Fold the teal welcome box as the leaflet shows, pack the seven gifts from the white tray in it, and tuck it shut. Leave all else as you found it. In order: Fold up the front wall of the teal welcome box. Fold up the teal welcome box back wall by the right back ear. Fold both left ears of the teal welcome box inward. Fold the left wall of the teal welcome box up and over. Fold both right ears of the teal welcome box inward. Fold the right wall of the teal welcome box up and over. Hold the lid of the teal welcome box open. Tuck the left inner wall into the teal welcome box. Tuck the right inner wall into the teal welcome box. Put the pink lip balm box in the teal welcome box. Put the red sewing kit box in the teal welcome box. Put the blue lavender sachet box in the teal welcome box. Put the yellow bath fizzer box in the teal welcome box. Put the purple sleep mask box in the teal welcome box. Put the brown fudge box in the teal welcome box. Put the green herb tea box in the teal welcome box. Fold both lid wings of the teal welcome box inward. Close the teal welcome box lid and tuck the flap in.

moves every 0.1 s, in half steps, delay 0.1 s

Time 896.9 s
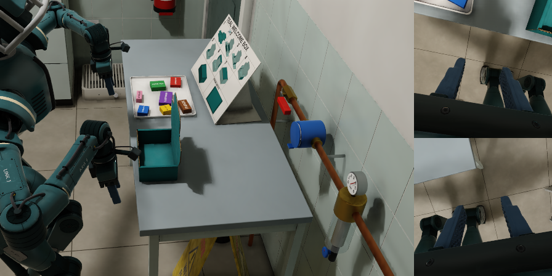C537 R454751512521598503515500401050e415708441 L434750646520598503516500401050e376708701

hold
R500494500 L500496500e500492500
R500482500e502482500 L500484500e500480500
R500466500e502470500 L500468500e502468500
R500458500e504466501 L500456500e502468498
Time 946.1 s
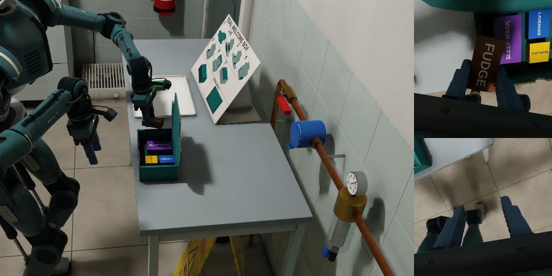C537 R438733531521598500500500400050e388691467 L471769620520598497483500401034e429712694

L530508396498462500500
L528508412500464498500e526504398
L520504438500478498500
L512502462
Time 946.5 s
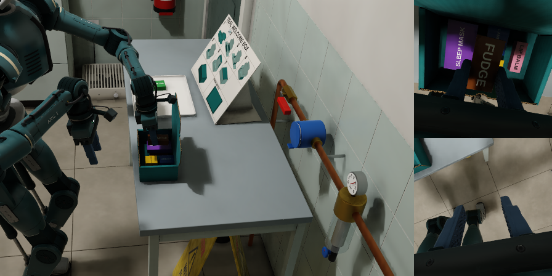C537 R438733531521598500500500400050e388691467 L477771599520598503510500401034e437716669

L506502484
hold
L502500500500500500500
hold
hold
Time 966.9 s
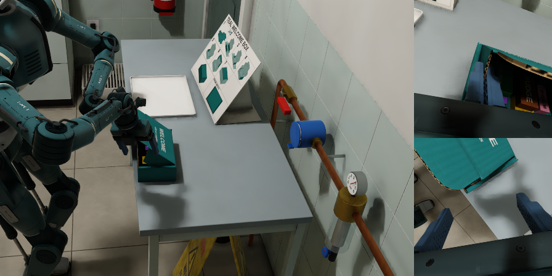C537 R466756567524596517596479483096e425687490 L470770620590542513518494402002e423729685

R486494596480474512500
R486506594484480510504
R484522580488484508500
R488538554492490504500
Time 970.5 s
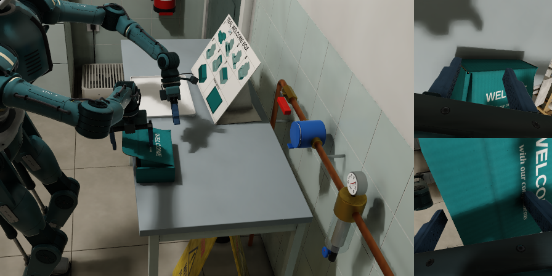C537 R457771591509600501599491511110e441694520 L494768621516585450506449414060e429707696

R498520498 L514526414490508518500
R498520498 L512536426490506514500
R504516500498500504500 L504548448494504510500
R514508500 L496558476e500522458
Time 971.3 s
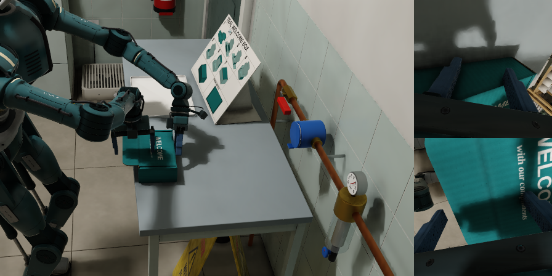C537 R458776591507600501599493511109e441697521 L495783599500582443509443418060e436717671

hold
hold
R502502500500498500500
R506502496
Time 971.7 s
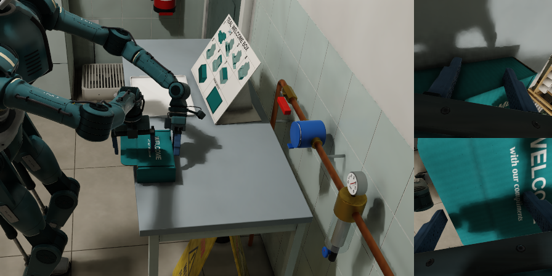C537 R458776591507600501599493511110e441697521 L494783599500582443509443418060e436717672

R510502494500498500500
R514504494500498498500
R516504498500498494500
R514504500502500490500
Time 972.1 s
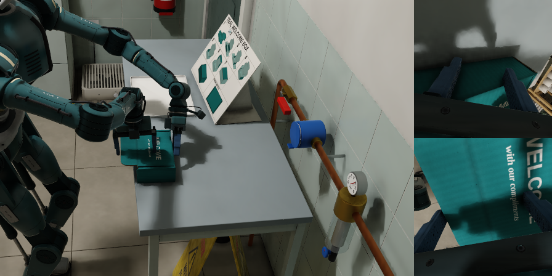C537 R460776591508600501599492513109e440697520 L494783599500582443509443418060e436717672

R518502502502500486500
R518496502502500482500
R518488502502502478500
R520482502502502484500
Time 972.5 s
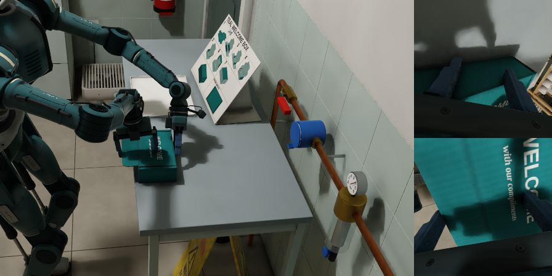C537 R462777591516599502598484513110e440697520 L495783599501582443509443418060e436717672

R524480502
R530478502502500494500
R534478502502500492492e504480504
R538480502502502488500e504480504
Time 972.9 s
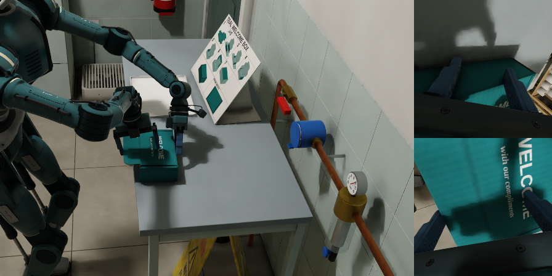C537 R463774591520598503597480513110e440695519 L496782600502582443511443419060e436717672

R542484502502502486485e502488502 L478504492498508504500
R540492502500500486500e500500500 L476504490
R524498502500500488488e500504502
R518500504e500500500
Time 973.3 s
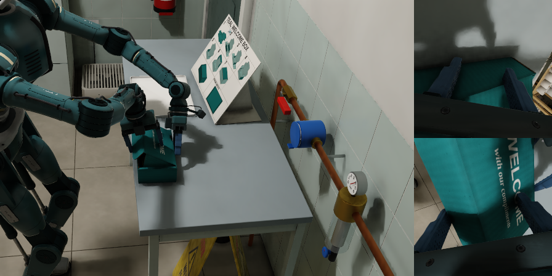C537 R469771591525597503596475513093e441693520 L495783599501582442510442419060e435717673

R514502502502500496492e502498506
R508504502500500506500e502500506
R500510500498500516493
R494510500498500520500
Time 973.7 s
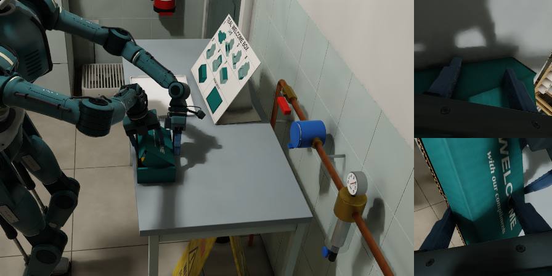C537 R471771592526596504596473512078e441693521 L494783599500582442510442419060e435717672

R488514498496500522497
R486514498496500526500
R486514498496500528504
R482516498496500524500
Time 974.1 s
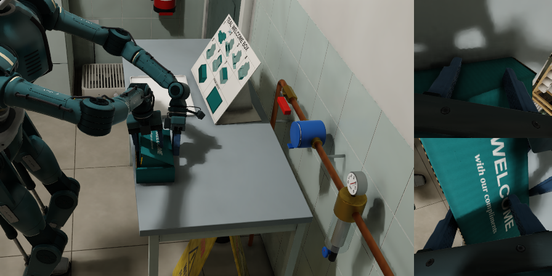C537 R470772592513599502598486513070e441694522 L494783599500582442509442419060e435717672

R482516498498500520508
R480520498
R484518498
R486522498
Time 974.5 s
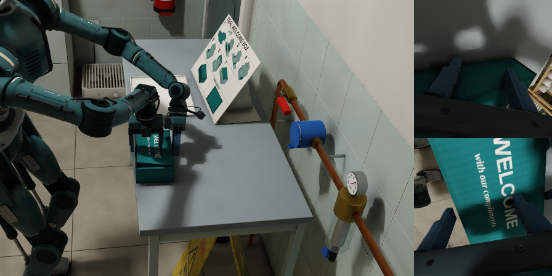C537 R468774591501600501599499513082e441696524 L494783599499582442509442419060e435717672

R492522498
R494518498
hold
hold
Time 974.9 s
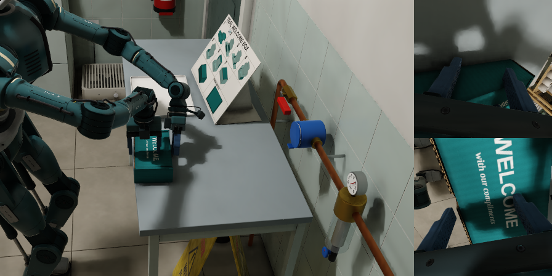C537 R466776591502600501599498513082e441697524 L494783599500582442509442419060e435717672

R494484498 L506468516
R492456496 L510436536
R496436482e500460478 L500428556
R494436460 L484438570
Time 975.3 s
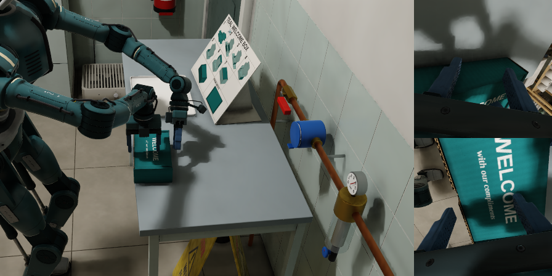C537 R466772591501600501599499513082e441695522 L495776602500582442509443419060e436714677

R494444432 L474446582
R492454410 L470452586e466470584
R490460400 L466454588e462468580
R490462398 L466454588
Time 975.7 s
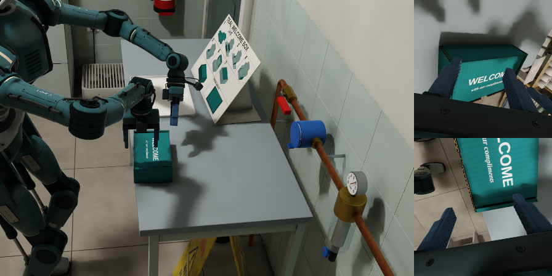C537 R464760577500600500599499513082e437687509 L490764619500582442509442419060e430708695

R490462398 L466456588
R492462406 L468458582
R494478444 L480474550
R498492480 L494492518
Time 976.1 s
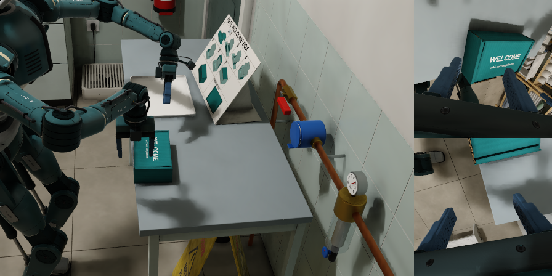C537 R462751555500600501599499513082e426682491 L483754638500582442509442419060e420702710

hold
hold
hold
hold
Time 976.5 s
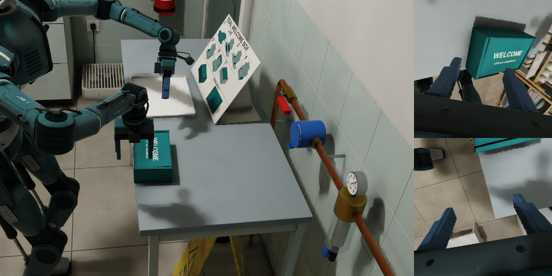C537 R462750553500600500599500513082e424682489 L482753640500581442509442419060e419702711

hold
hold
hold
hold
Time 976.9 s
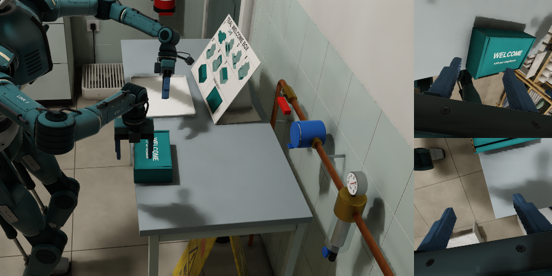C537 R462750553500600500599500513082e424682489 L482753640500581442509442419060e419702711

hold
hold
hold
hold
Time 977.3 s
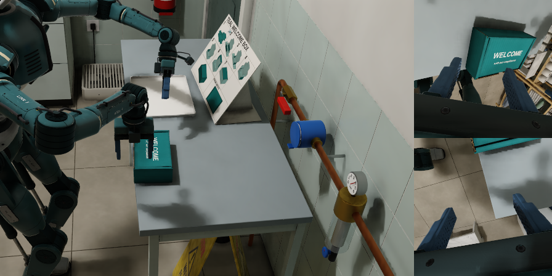C537 R462750553500600500599500513082e424682489 L482753640500581442509442419060e419702711

done
